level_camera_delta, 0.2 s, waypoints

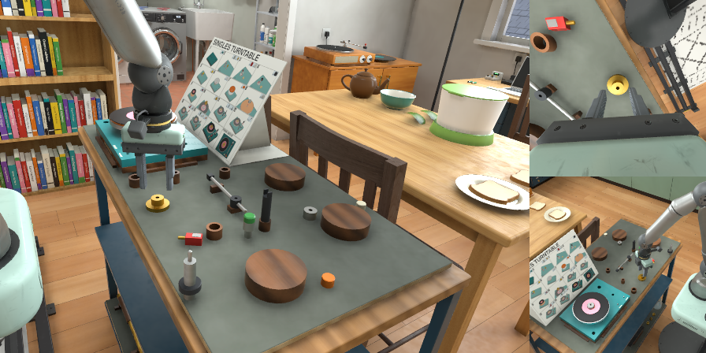R -189 380 704, 1 100 0, -100 1 -4, 42. Base. Camera 1249, 4 44 90, 100 -8 0

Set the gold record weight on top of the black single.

R500513500500500501500 B500500500
